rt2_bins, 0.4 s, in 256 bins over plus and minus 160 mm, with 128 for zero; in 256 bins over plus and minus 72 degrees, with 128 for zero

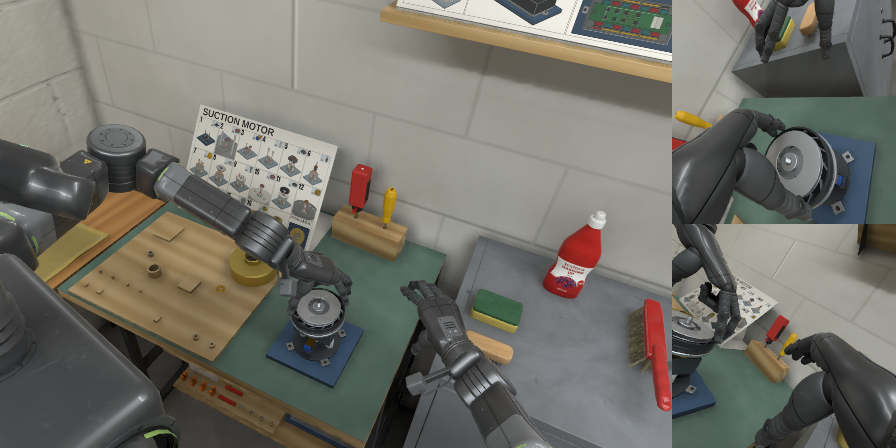R 554 -190 152, 34 55 -76, 50 58 64, 96, tips 15 -12 123, 21 106 124, 4 106 125, -13 107 122, -28 104 102. L 474 -21 138, 1 1 -100, -84 55 0, 96, tips 15 10 124, 24 -104 125, 6 -104 125, -10 -40 66, -22 -39 59. Base. Camera -24 -387 868, 63 43 -64, 61 -79 7

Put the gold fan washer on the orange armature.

0 128 128 128 128 128 128 0 128 128 128 128 128 128 128 128 128 128 128 128 128 128 128 128 128 142 128 128 128 0 128 128 128 128 128 128 128 128 128 128 128 128 128 128 128 128 128 128
